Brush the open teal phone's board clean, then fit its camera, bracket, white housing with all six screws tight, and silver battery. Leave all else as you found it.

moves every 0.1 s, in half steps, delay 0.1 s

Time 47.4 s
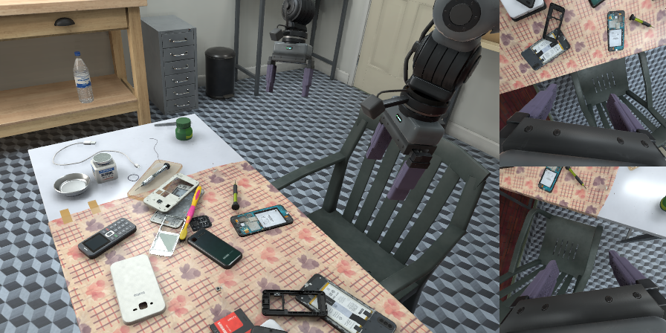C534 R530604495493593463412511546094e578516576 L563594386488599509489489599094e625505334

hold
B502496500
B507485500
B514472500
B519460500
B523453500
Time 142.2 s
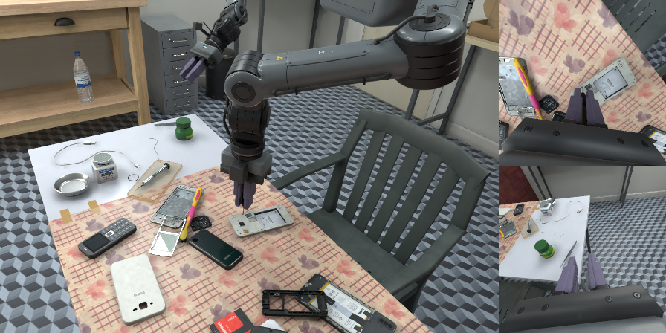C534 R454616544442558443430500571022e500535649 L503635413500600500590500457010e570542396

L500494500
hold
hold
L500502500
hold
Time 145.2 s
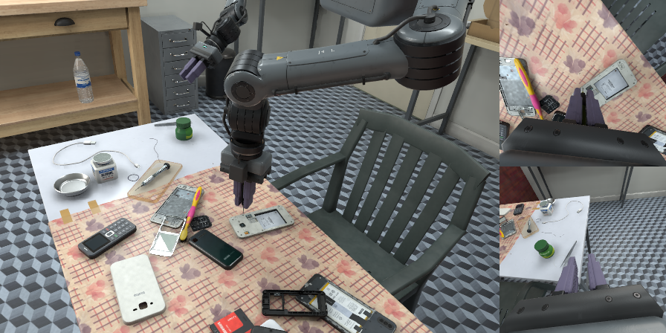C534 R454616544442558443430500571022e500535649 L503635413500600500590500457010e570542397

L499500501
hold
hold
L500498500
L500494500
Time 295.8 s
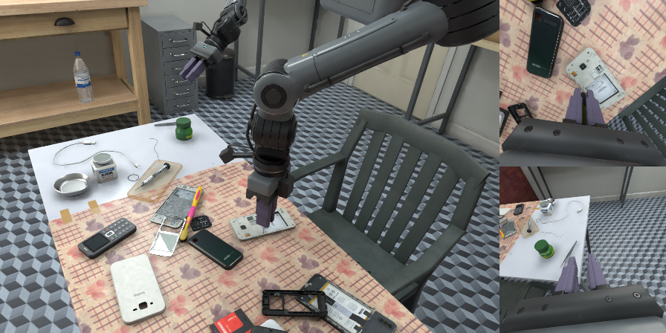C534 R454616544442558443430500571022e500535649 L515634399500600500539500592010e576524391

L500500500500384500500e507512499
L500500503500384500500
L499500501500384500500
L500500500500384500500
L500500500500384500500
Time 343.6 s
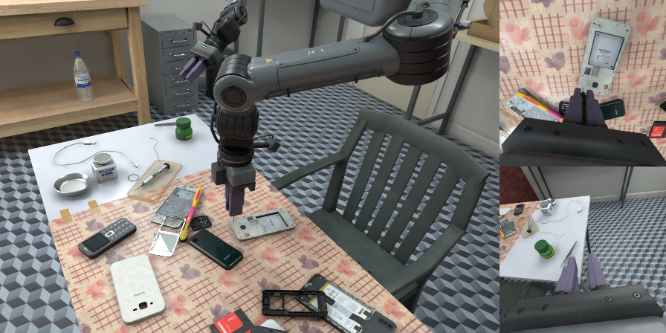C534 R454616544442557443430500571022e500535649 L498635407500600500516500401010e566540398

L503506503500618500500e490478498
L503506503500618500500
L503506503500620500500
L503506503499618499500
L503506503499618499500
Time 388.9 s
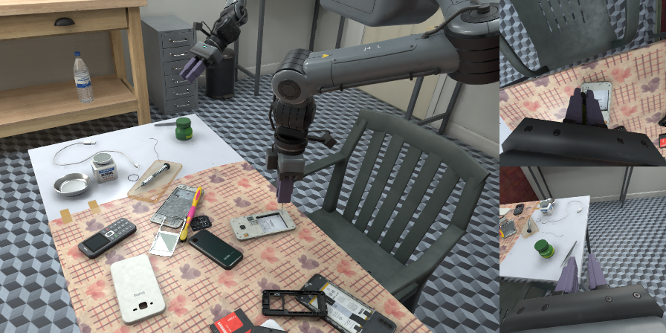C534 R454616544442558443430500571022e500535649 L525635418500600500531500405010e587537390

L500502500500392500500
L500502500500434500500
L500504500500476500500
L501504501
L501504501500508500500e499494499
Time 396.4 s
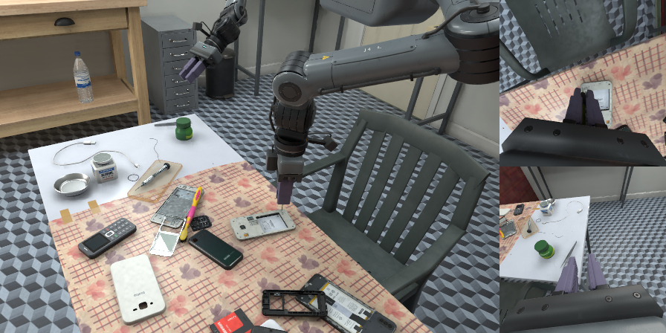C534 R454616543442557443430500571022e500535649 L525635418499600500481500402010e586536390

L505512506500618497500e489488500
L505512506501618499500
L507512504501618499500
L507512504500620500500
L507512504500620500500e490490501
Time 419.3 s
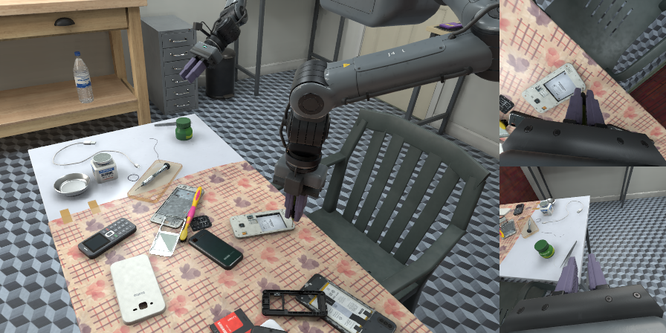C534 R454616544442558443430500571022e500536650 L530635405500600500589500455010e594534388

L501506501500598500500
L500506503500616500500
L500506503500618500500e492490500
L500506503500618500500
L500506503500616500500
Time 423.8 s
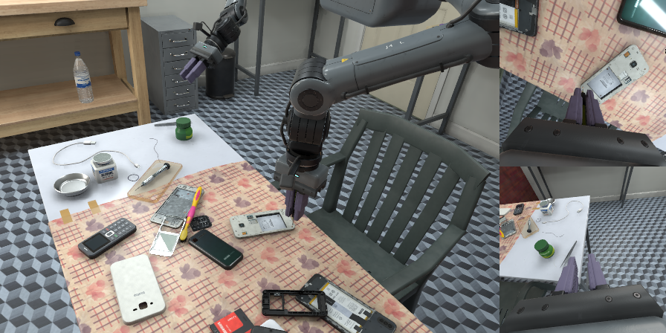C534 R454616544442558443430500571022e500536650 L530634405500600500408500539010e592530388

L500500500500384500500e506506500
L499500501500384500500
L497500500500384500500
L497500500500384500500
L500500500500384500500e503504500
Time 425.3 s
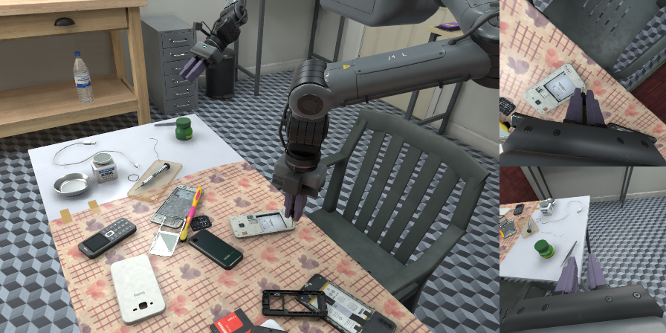C534 R454616544442558443430500571022e500535649 L530635404500600500589500454010e595537389

L501504501500508500500
L503506503500548500500e499492499
L503506503500594500500
L503506503500614500500
L503506503500616500500
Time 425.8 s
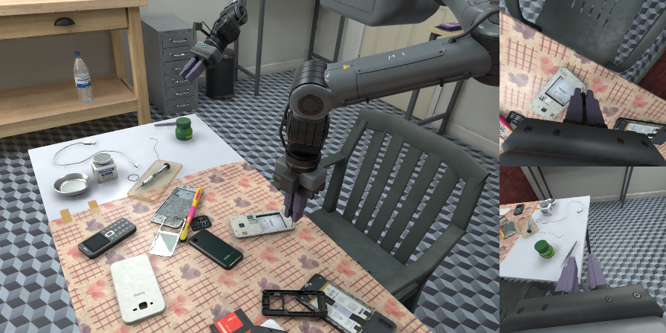C534 R454616544442557443430500571022e500535649 L530635405500600500568500427010e595536389

L503506503500618500500e493490498
L503506503501618499500
L503506503500618497500
L503506503499620499500
L503506503500620500500
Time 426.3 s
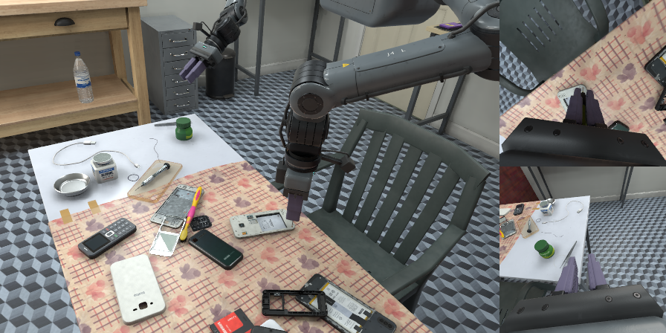C534 R454616544442557443430500571022e500536650 L530635405500600500465500406010e594534388

L501506501500618500500e496486498
L501506501500618500500
L501506501500618500500
L501506501500618500500
L501506501500618500500
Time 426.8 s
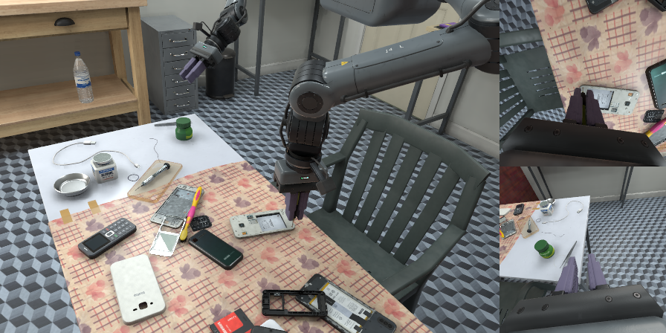C534 R454616544442558443430500571022e500535649 L530635405500600500400500501010e593531388

L501506501500618500500e492490500
L501506501500618500500
L501506501500618500500
L501506501500618500500
L501506501500620500500e492486500
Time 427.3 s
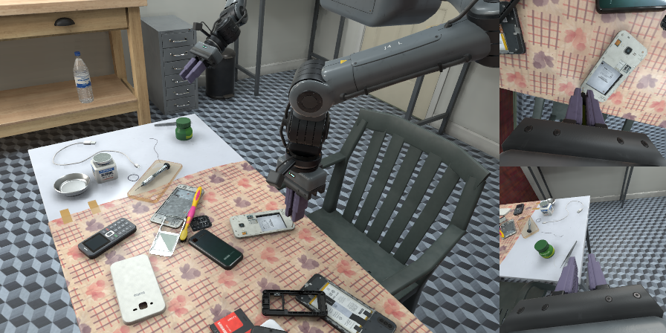C534 R454616544442558443430500571022e500535649 L531635405500600500457501590010e591528388

L501506501501620501500
L501506501501618499500
L501506501500618500500
L501506501500618500500
L501506501500618500500e487484501
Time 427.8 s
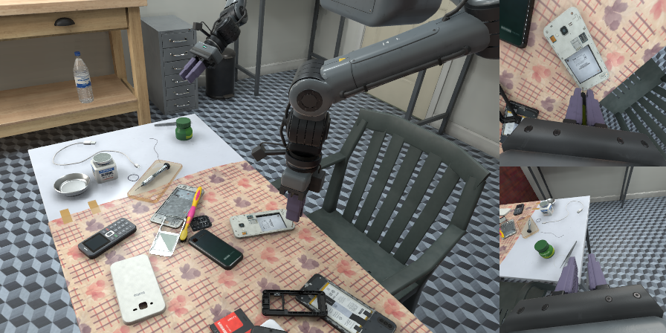C534 R454616544442557443430500571022e500535649 L530635404499600500563501578010e590525388

L501506501501618499500
L500506503501610499500
L501506501500570500500
hold
hold
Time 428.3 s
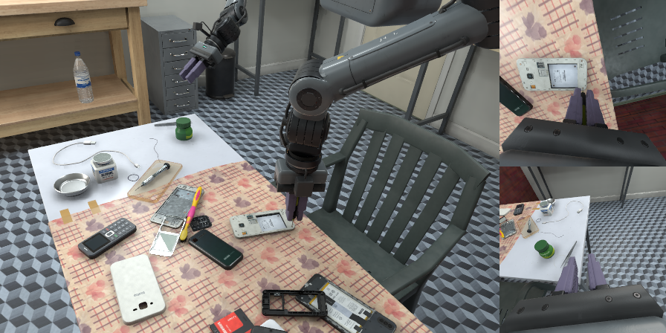C534 R454616544442557443430500571022e500535649 L530635404500600500600500505010e588522388

hold
L501502501
L500500500
L500498500
L500496500500494500500
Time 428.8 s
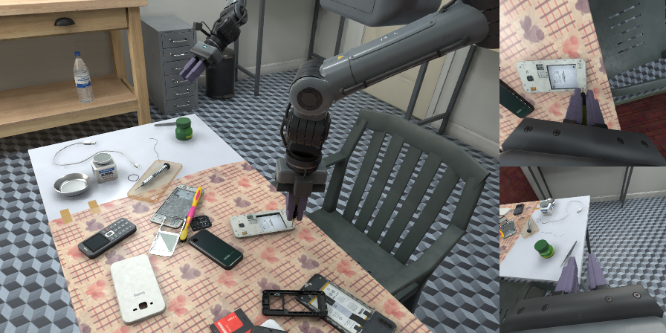C534 R454616544442558443430500571022e500535649 L530635404500600500600500504010e588522388

L500496500500452500500
L500500500500406500500
L500500500500388500500
L500500500500384500500e503510500
L500500500500384500500
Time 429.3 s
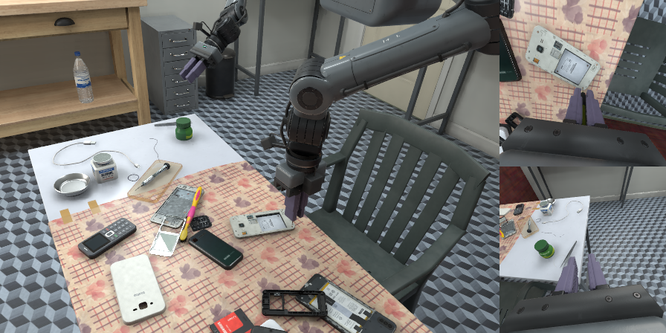C534 R454616544442558443430500571022e500535649 L530635405500600500566500575010e590525388

L501500501500386500500
L501500501500384500500
L501500501500384500500e503506500
L500500500500384500500
L499500501500384500500
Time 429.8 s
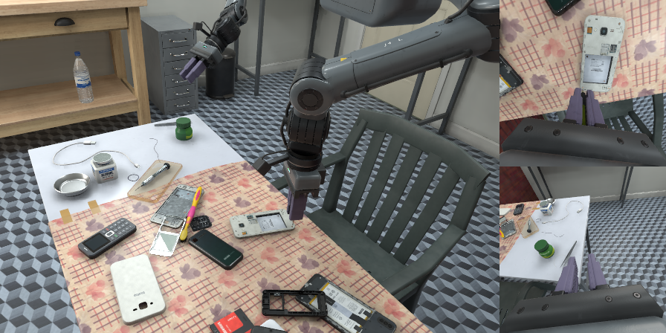C534 R454616544442558443430500571022e500535650 L530634405500600500462500593010e591527388

L500500500500384500500
L500500500500384500500
L499500501500384500500e503504500
L499500501500384500500
L499500501500384500500
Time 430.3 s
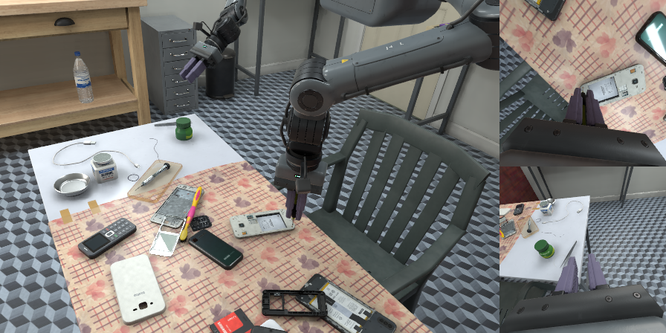C534 R454616544442558443430500571022e500535649 L530634405500600500400500507010e592530388

L500502500500384500500
L500500500500384500500e503504500
L499500499500384500500
L499500499500384500500
L500500500500384500500
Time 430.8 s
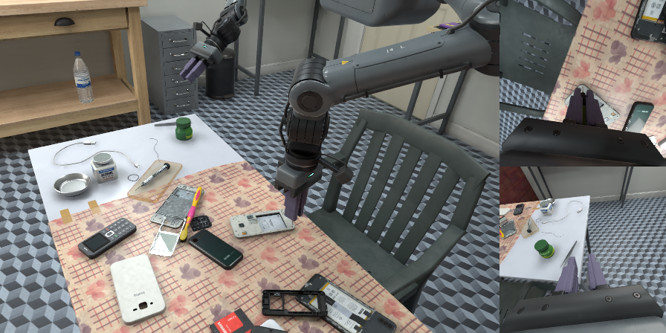C534 R454616544442558443430500571022e500535649 L530635405500600500441500420010e593532388

L500500500500384500500
L499500499500384500500e503504500
L500500497500384500500
L499498499501382501500
L501502499501384501500
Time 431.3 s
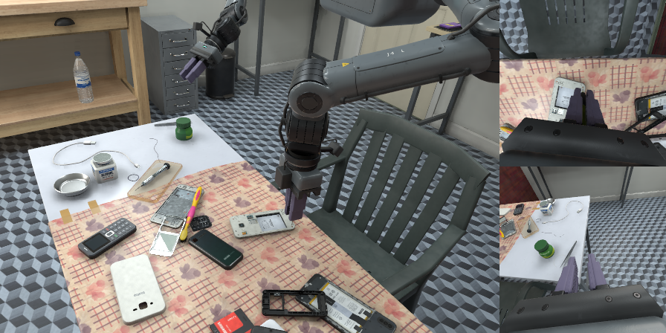C534 R454616544442558443430500571022e500535649 L530634405500600500556500417010e595535389

L501502499500392500500e503502500
L500502500500434500500
L499504501500478500500
L501506501
L501504501500508500500
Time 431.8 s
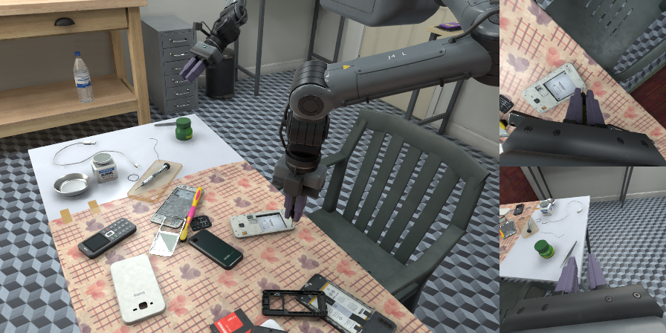C534 R454616544442558443430500571022e500535649 L530635404500600500590500456010e595536389

L501506501500550500500
L503506503500594500500
L503506503500614500500
L503506503500618500500
L503506503499618499500e493488498
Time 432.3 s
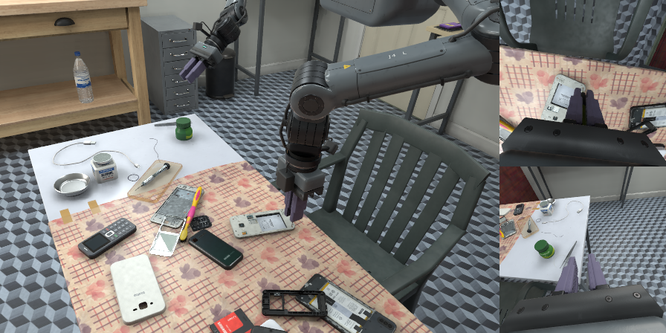C534 R454616544442558443430500571022e500535649 L530635405499600500530500405010e595535389

L501506501499618499500
L501506501500618500500
L501506501500620500500
L501506501500618500500
L501506501499618499500e493488498
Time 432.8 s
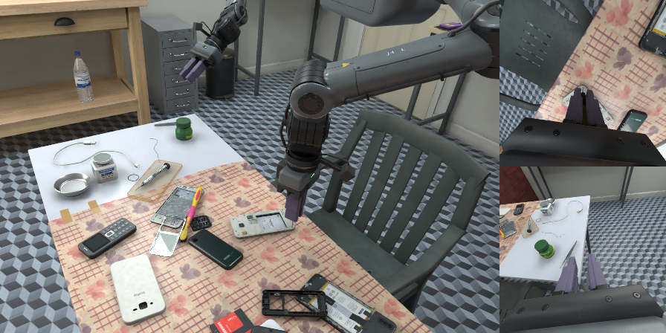C534 R454616544442558443430500571022e500535649 L530635405500600500428500431010e593533388

L501506501500618500500
L501506501500618500500
L501506501499620501500
L501506501499620501500e494490500
L501506501500618500500
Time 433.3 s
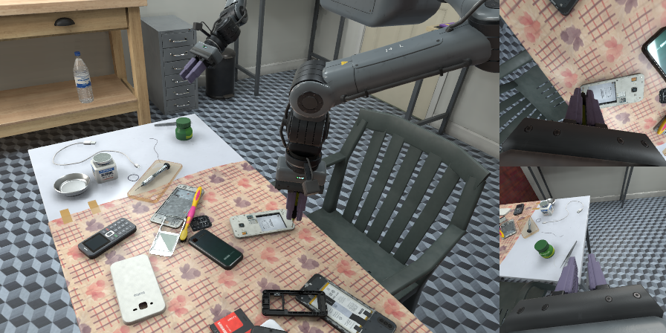C534 R454616544442558443430500571022e500535649 L530635405500600500406500535010e592530388

L501506501500618500500
L501506501500618500500
L501506501500618500500e492488500
L501506501500618500500
L501506501501620499500
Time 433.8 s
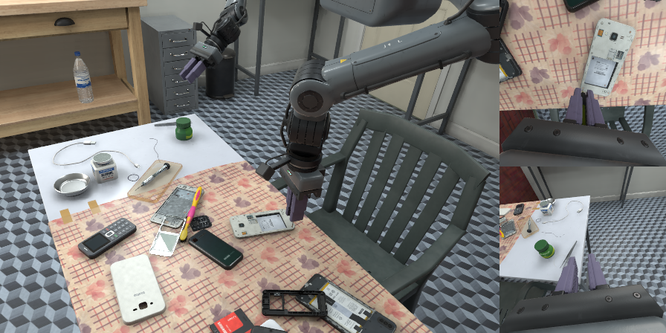C534 R454616544442558443430500571022e500535649 L531635405500600499478500598010e591527388

L501506501501618499500
L501506501500618500500e487486501
L501506501500618500500
L501506501500618500500
L500506503500620500500
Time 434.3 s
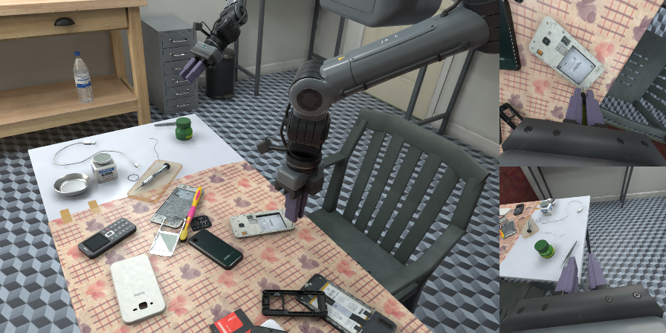C534 R454616544442557443430500571022e500536650 L530635404500600500578500563010e589524388

L501506501501610499500
L503506503501568499500
L503506503500524500500
L503506503500506500500
hold
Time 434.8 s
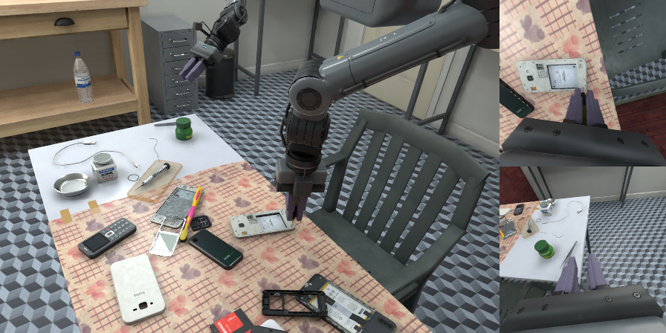C534 R454616544442557443430500571022e500536650 L530635404499600500600501504010e588522388

L503504503
L501500501
L500496500500494500500
L499496499500452500500e500500500
L500498500500406500500
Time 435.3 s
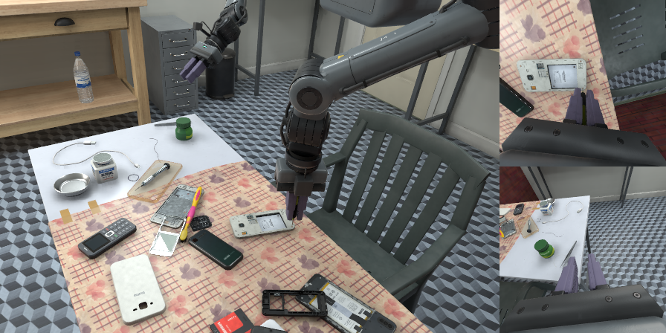C534 R454616544442558443430500571022e500535650 L530635404500600500598500519010e588522388

L501500501500388500500
L503500500500384500500
L500500500500384500500e503508500
L500500500500384500500
L499500501500384500500
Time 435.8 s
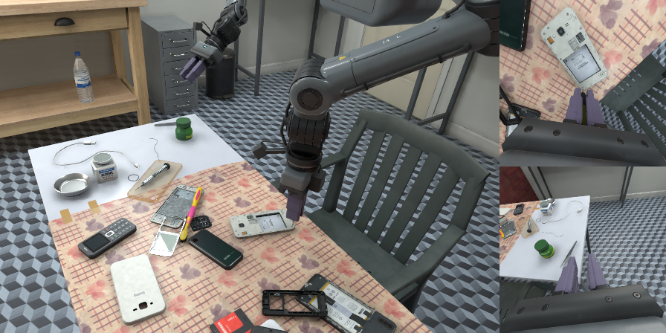C534 R454616544442558443430500571022e500535649 L530635405500600500527500596010e590525388

L501500501500384500500
L501500501500384500500e506510500
L500500500500384500500
L497500500500384500500
L499500501500384500500e503506500
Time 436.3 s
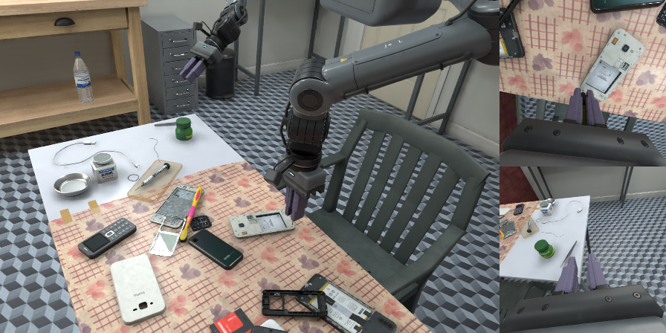C534 R454616544442558443430500571022e500535649 L530635405500600500426500567010e592529388

L501500501500384500500
L499500501500384500500
L500500500500384500500
L500500500500384500500e503504500
L500500500500384500500
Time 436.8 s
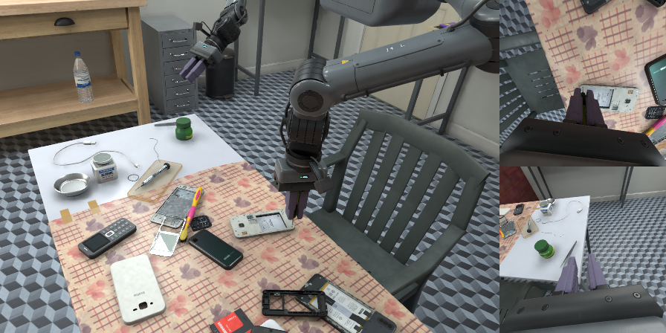C534 R454616544442558443430500571022e500535649 L530635405500600500407500463010e593531388

L497500500500386500500
L499500499500384500500
L499500499500382500500
L500500500500384500500e503504500
L500500500500386500500
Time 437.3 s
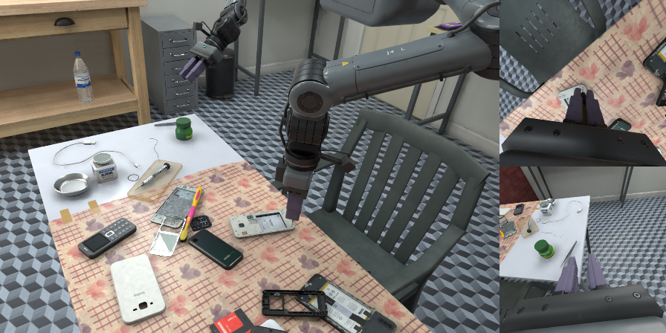C534 R454616544442558443430500571022e500535649 L530635405500600500492500400010e594533388

L499500499500384500500
L501500499501384501500
L501500499501384501500e506502500
L501502499500392500500
L499504499500432500500
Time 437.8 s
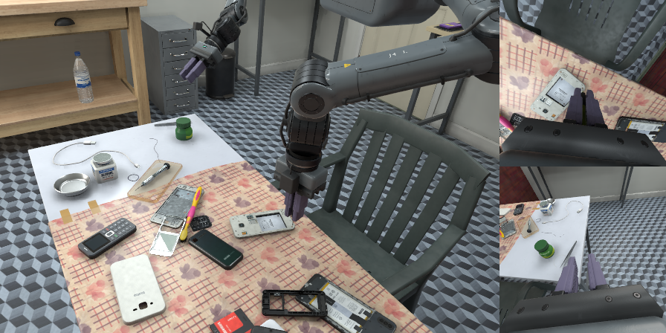C534 R454616544442558443430500571022e500535649 L530635404500600500585500447010e595535389

hold
L501504501
L501506501500508500500
L501506501500548500500
L500506503500594500500
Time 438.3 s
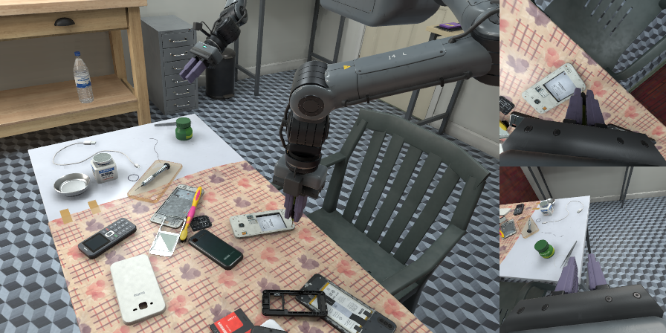C534 R454616544442558443430500571022e500535649 L530635404500600500586500449010e595536389

L501506504500614500500
L501506504500618500500e493490498
L501506504500618500500
L503506503500618500500
L503506503500620500500
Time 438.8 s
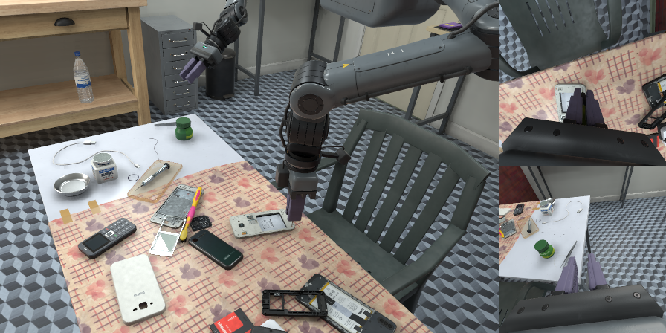C534 R454616544442558443430500571022e500536649 L530635405499600500486500401010e594533388

L503506503499618499500e492490500
L503506503499618499500
L503506503500618500500
L503506503500618500500
L503506503500618500500e492490500
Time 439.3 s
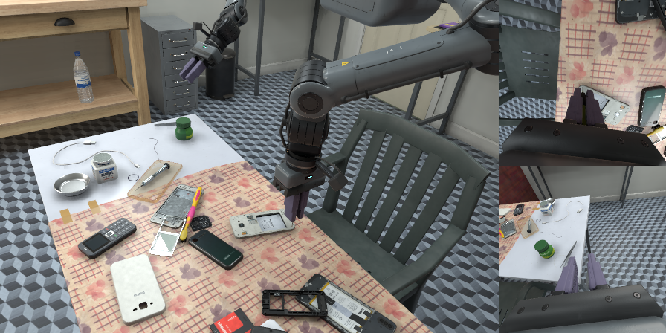C534 R454616544442558443430500571022e500535649 L530635405499600500405499469010e593531388

L501506501500618500500
L501506501500620500500
L501506501500618500500
L501506501500618500500e492488500
L501506501500618500500
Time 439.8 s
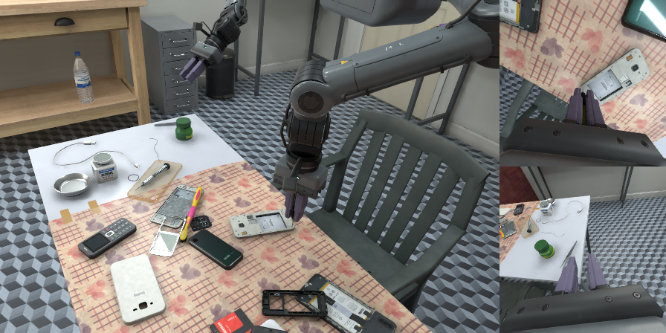C534 R454616544442558443430500571022e500535649 L530635405500600500422500563010e592529388

L501506501500620500500
L501506501500620500500
L501506501500618500500
L501506501500618500500e492484500
L501506501500618500500
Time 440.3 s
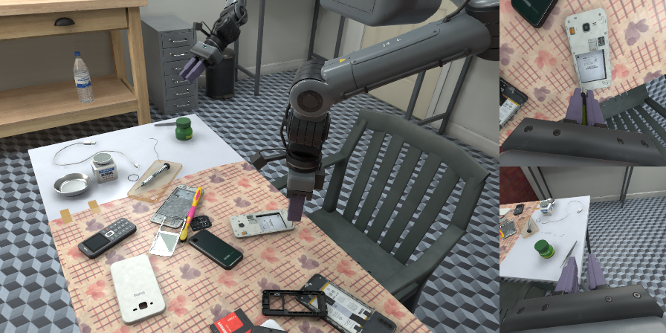C534 R454616544442558443430500571022e500535649 L530635404500600500533500594010e590525388

L501506501500618500500
L501506501500618500500
L501506501500620500500
L500506503500610500500e483488502
L501506501500568500500
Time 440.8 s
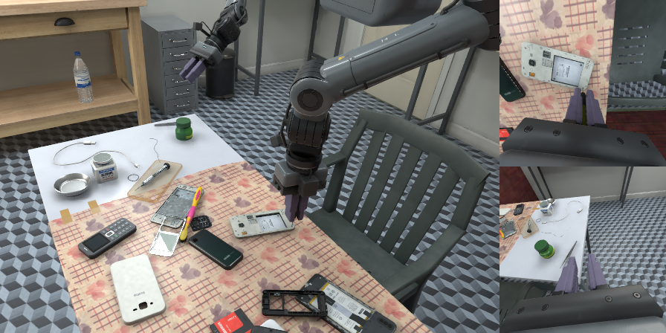C534 R454616544442558443430500571022e500535649 L530635404499600500599501514010e588522388

L501506501501526499500
hold
hold
L501500501
L500496500500492500500
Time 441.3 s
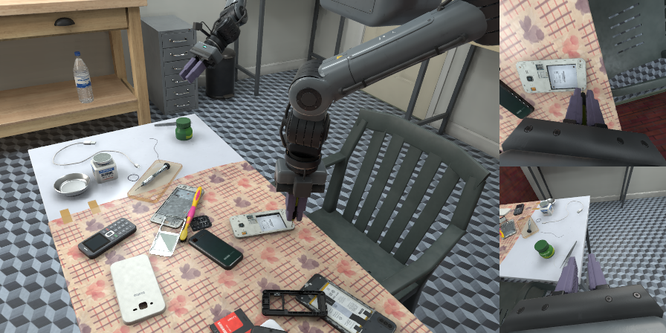C534 R454616544442558443430500571022e500535649 L530635404500600500600500503010e587521388

L500496500500450500500
L500498500500408500500
L500500500500388500500
L501500501499384499500e507508499
L501500501500384500500
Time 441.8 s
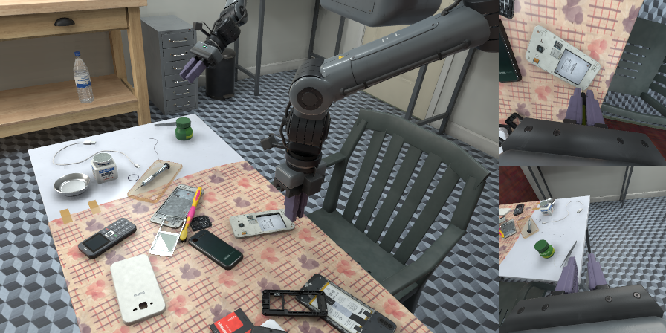C534 R454616544442558443430500571022e500535650 L530635405500600500566500575010e589524388

L500500500500384500500
L501500499500384500500
L500500500500384500500e503506500
L500500503500384500500
L499500501500386500500
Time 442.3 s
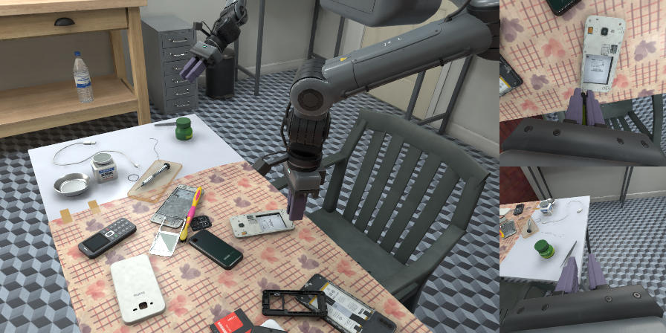C534 R454616544442558443430500571022e500535650 L530635405500600500462500592010e591527388

L500500500500384500500
L500500500500384500500
L500500500500384500500e499506501
L499500501500384500500
L497500500500384500500
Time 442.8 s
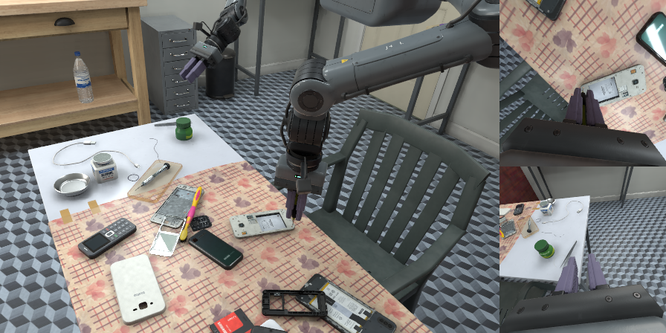C534 R454616544442558443430500571022e500535649 L530635405500600500400500506010e592529388

L500502500500384500500
L500500500500384500500
L500500500500384500500e500502500
L499500499500384500500
L497500500500384500500
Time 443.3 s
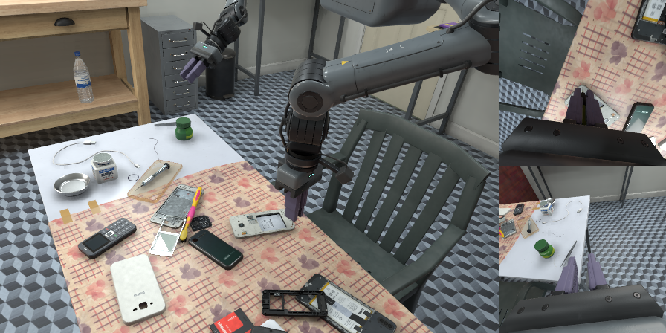C534 R454616544442558443430500571022e500535649 L530635405500600499450499413010e593532388

L500500500500384500500
L500500500501384501500
L501500499501384501500e506504500
L501500499500384500500
L499500499500384500500
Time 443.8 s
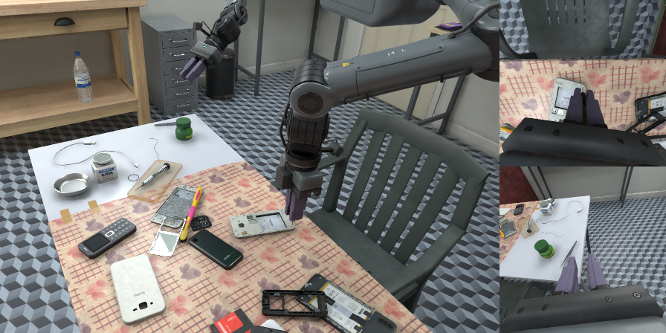C534 R454616544442558443430500571022e500535649 L530635405500600500556500417010e594534389

L500502500500392500500
L501504499500434500500
L500504500500478500500
L500504500
L501506501500508500500
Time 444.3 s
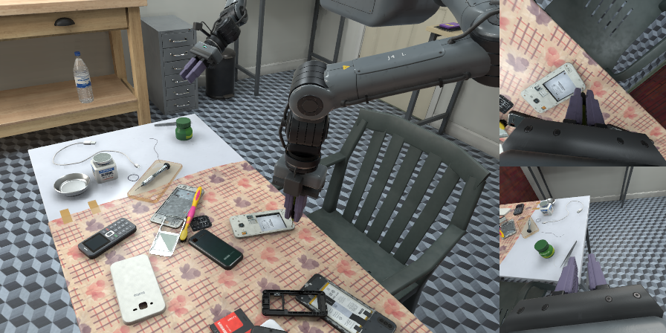C534 R454616544442558443430500571022e500535649 L530635404500600500590500456010e595536389

L501506501500550500500
L501506504500594500500e496490498
L501508504500614500500
L501508504500618500500
L503510506501618499500
